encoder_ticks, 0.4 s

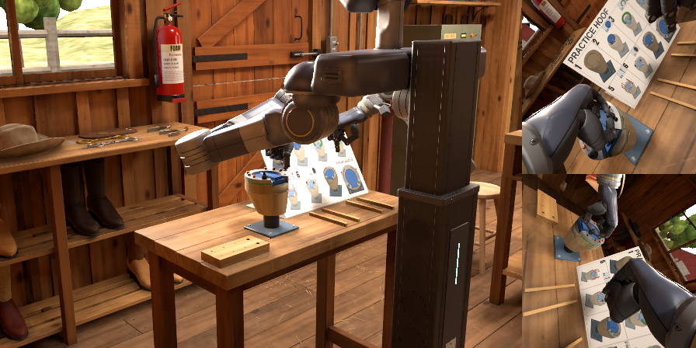R joints 89 46 -61 130 79 -90 -29, 369 -245 1018, 25 0 -97, 63 76 16, 0, tips 21 44 80, 17 48 125, 7 44 74, -10 40 66, -22 39 60. L joints 18 72 -79 113 45 -87 56, 409 -43 983, 0 0 -100, -86 51 0, 3, tips 18 -33 106, 18 -58 108, 7 -45 63, -10 -43 56, -22 -42 51. Torso joints 576. Base. Camera -748 1137 1394, 71 -66 -25, -69 -73 -1
3060,2575,1357,3529,2944,1027,1723,0,21,44,80,17,48,125,7,44,74,-10,40,66,-22,39,60,2249,2862,1151,3332,2561,1058,2690,3,18,-33,106,18,-58,108,7,-45,63,-10,-43,56,-22,-42,51,576,0,0,2048

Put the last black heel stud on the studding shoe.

3060,2575,1357,3529,2944,1028,1722,0,21,44,80,17,48,125,7,44,74,-10,40,66,-22,39,59,2253,2855,1144,3335,2552,1064,2691,0,18,-40,103,20,-50,103,7,-45,63,-10,-44,55,-22,-42,51,576,0,0,2048
